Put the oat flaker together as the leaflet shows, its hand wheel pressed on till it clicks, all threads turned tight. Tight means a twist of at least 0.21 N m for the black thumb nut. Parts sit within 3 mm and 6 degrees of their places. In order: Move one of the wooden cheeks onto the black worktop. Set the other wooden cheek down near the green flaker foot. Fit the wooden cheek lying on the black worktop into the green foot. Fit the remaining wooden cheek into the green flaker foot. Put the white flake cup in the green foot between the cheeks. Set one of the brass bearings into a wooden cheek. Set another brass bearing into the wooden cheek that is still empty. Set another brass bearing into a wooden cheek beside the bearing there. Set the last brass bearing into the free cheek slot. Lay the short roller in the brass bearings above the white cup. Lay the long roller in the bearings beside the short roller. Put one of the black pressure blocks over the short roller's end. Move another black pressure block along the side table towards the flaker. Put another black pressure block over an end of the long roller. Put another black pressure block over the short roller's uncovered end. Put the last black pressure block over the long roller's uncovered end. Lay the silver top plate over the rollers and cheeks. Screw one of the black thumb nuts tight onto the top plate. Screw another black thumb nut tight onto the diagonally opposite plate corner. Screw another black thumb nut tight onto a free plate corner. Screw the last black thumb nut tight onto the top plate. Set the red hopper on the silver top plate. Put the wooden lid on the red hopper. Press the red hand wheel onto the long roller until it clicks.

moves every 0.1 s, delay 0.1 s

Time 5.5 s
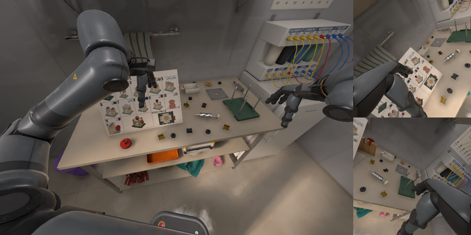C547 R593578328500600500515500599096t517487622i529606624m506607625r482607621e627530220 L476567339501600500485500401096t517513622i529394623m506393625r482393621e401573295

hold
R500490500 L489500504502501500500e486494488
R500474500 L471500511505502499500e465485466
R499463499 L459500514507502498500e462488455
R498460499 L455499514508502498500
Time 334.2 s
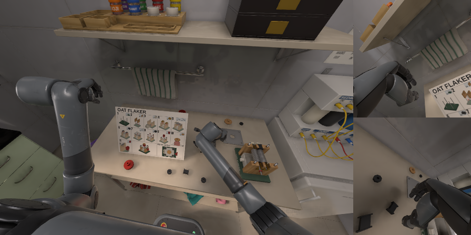C547 R564665350516598486565500576052t517513624i527581625m506581625r487540566e573621253 L416584355496594534511534407014t516469623i525438624m506438624r487460566e426619264

hold
hold
hold
hold
R495515506499500500500t500503500i500497500m500497500e503495510
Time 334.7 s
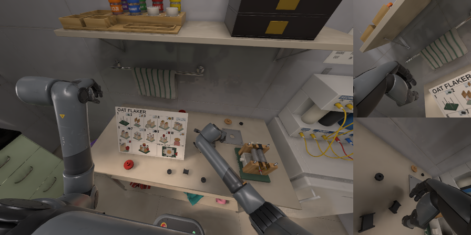C547 R564666350515598486565501576052t517513624i527581625m506581625r487540566e573621253 L416584355496594534511534407014t516469623i525438624m506438624r487460566e426619265

R491530510499501500500t500504500i500495500m500495500e500493517
R493534509t500505500m500495500e498494514 L499500500
R496530504t500504500i500495500m500495500e502495509
R499518501t500504500i500495500m500495500e504497505
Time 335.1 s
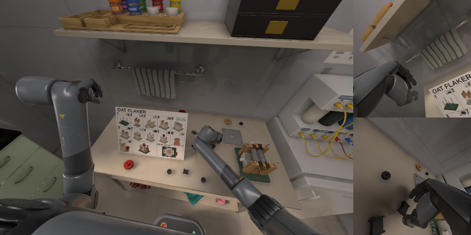C547 R561677353515598485565502576043t517517624i526577625m506576625r487540566e573618258 L416584355496594534511534407014t516469623i525438624m506438624r487460566e426619264

R501506499t500505500i500495500m500495500e503499501 L501500499
Rt500505500i500495500m500495500
Rt499505500i500495500m500495500
Rt499505500i500495500m500495500
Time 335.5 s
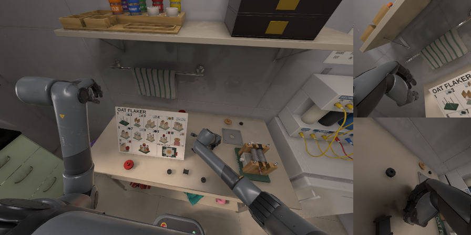C547 R561680353515598485565501576032t517522624i526571625m506570625r487540566e573618259 L416584355496594534511534407014t516469623i525438624m506438624r487460566e426620265

Rt500506500i499495500m500495500
Rt500501500i499494500m500499500
Rt500503499i500498499m500499499
Rt501516496i499493498m500493497r500501499
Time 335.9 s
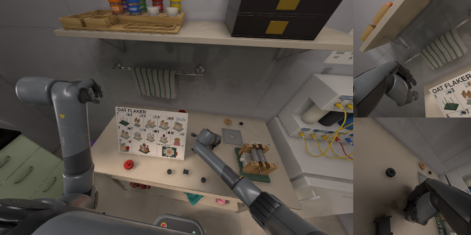C547 R562680353515598486565501576027t516524624i525567625m506567625r487540566e574618259 L416584355496594534511534407014t516469623i525438624m506438624r487460566e426620265

Rt503530490i499488496m500487495r500500497
Rt505537484i499482494m500482492
Rt505536485r500500497
Ri498481494r500500497
